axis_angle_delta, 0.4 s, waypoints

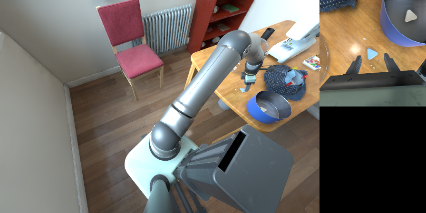R -105 -671 776, -32 -17 -93, -47 88 0, 62. Base. Camera -22 103 1396, 33 -35 -88, -72 -69 0

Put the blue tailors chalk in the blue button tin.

position: -1.2 -0.7 -4.1; rotation: -0.07 -0.01 -1.00 0.5
base: 0.0 0.0 0.0
